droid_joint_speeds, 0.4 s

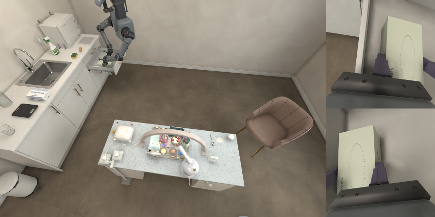R joints 45 55 -123 108 22 -66 -52, 307 -315 686, 50 -25 -83, -61 -78 -13, 0. L joints 33 -4 -82 59 -20 -33 -120, 401 -214 686, 27 -49 -83, -74 -65 14, 0. Torso joints 445. Base. Camera 759 1981 2246, -34 -47 -82, -81 59 0

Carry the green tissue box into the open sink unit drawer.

[-0.01, -0.01, -0.02, -0.04, 0.03, 0.02, 0.00, 1.00, 0.00, 0.01, 0.00, -0.03, 0.00, 0.03, -0.01, 1.00, -0.001, 0.000, 0.000, 0.000]
